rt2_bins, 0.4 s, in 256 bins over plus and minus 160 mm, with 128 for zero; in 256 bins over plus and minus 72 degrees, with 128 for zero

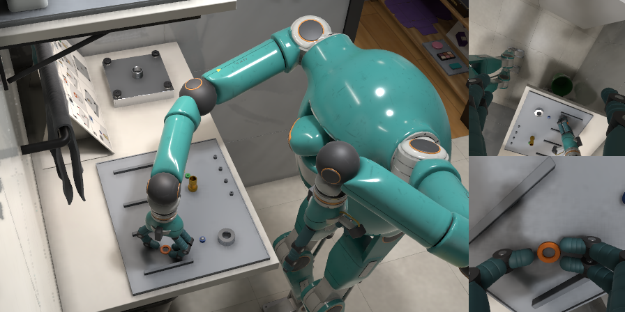R 539 19 7, 0 -1 -100, -76 65 -1, 27, tips 0 -22 129, 12 21 130, -12 21 130. L 339 320 319, -1 0 -100, 96 26 -1, 126, tips 0 75 145, 12 -74 147, -12 -74 147. Base. Camera 849 885 1350, -33 -59 -74, -90 42 6

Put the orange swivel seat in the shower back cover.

0 128 128 127 128 128 128 227 128 130 128 128 124 128 128 124 128 128 128 128 128 128 128 0 128 128 128 128 128 128 128 128 128 128 128 128
